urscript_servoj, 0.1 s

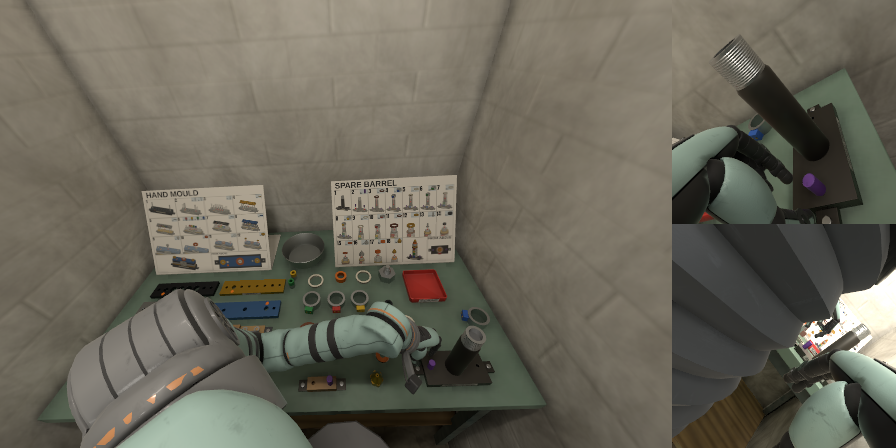R joints -48 20 -5 132 89 -59 -66, 154 -176 12, 24 27 -93, 51 78 36, 81, tips 13 -10 103, 18 89 104, 3 90 105. L joints 9 24 -33 128 40 -94 59, 363 92 68, -1 -13 -99, -95 30 -3, 16, tips 13 -19 104, 13 -60 106, 5 -36 62. Torso joints 298. Base. Head 45 36. Camera 89 61 639, 53 57 -63, 70 -71 -5
servoj([-0.8365, 0.3447, -0.0872, 2.2979, 1.5558, -1.0323, -1.1509]) # right
rq_move(0) # right
set_thumb([0.013, -0.010, 0.103]) # right
set_index([0.018, 0.089, 0.104]) # right
set_middle([0.003, 0.090, 0.105]) # right
servoj([0.1603, 0.4263, -0.5689, 2.2303, 0.7026, -1.6433, 1.0374]) # left
rq_move(204) # left
set_thumb([0.013, -0.019, 0.104]) # left
set_index([0.013, -0.060, 0.106]) # left
set_middle([0.005, -0.036, 0.062]) # left
set_torso([0.298])
set_base([0.000, 0.000, 0.0000])
set_head([0.7837, 0.6284])

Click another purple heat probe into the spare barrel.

servoj([0.1695, 0.5936, -0.5343, 2.2936, 0.9477, -1.5549, 0.8387]) # left
set_thumb([0.013, -0.020, 0.104]) # left
set_index([0.013, -0.060, 0.105]) # left
set_base([0.000, 0.000, -0.0005])
set_head([0.7824, 0.6284])
